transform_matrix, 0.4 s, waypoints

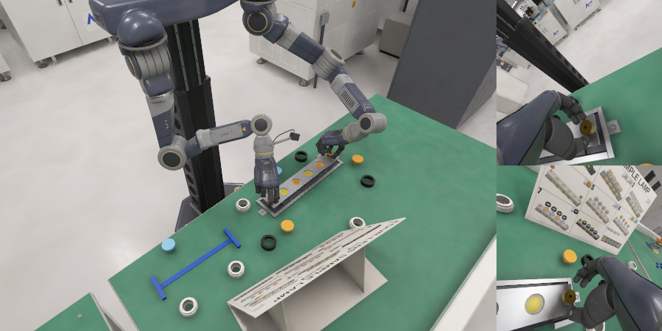R 422 -59 68, 0 0 -100, 82 -57 0, 38, tips 15 20 124, 24 74 126, 6 73 126, -10 40 66, -21 39 60. L 422 252 50, -2 -1 -100, 97 24 -2, 26, tips 13 -27 124, 24 -68 126, 6 -68 126, -10 -41 63, -21 -39 57. Base. Camera 891 -544 906, -53 45 -72, 66 75 -3
right matrix: 0.573 0.820 -0.002 0.422 0.820 -0.573 0.001 -0.059 0.000 -0.002 -1.000 0.068; gripper: 0.038; thumb: 0.015 0.020 0.124; index: 0.024 0.074 0.126; middle: 0.006 0.073 0.126; ring: -0.010 0.040 0.066; little: -0.021 0.039 0.060
left matrix: -0.243 0.970 -0.020 0.422 0.970 0.243 -0.013 0.252 -0.008 -0.023 -1.000 0.050; gripper: 0.026; thumb: 0.013 -0.027 0.124; index: 0.024 -0.068 0.126; middle: 0.006 -0.068 0.126; ring: -0.010 -0.041 0.063; little: -0.021 -0.039 0.057
base: 0.000 0.000 0.000

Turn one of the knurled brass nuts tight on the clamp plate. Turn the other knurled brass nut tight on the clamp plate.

right matrix: 0.573 0.820 -0.002 0.422 0.820 -0.573 0.000 -0.058 -0.001 -0.002 -1.000 0.069; ring: -0.010 0.041 0.066
left matrix: -0.273 0.962 -0.010 0.422 0.962 0.273 -0.006 0.254 -0.003 -0.011 -1.000 0.048; gripper: 0.032; thumb: 0.016 -0.023 0.124; index: 0.024 -0.070 0.125; middle: 0.006 -0.071 0.125; ring: -0.010 -0.041 0.065; little: -0.021 -0.039 0.060
